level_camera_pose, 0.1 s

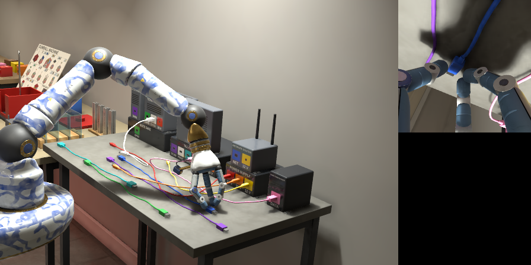R 80 627 1446, 29 88 -38, 80 0 60, 15, tips 0 -32 147, 7 3 145, -6 2 145. Base. Camera 653, 2 28 96, 100 -6 0
R520657612529588462580500560015t500500500i500500500m500500500 B500500500

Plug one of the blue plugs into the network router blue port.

R520658612529588462580500560012t500499500i497500498m503501499
